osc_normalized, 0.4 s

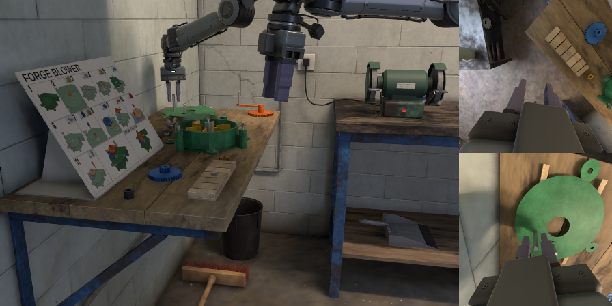R 302 -656 919, 0 0 -100, -99 13 0, 24. L 260 243 1072, 12 1 -99, 9 -100 0, 39. Base. Camera 621 1071 1217, -29 -91 -29, -95 30 0

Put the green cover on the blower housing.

[0.001, 0.002, -0.155, 0.000, 0.000, 0.000, 0.49, 0.000, 0.000, 0.000, 0.000, 0.000, 0.000, 0.17, 0.000, 0.000, 0.000]
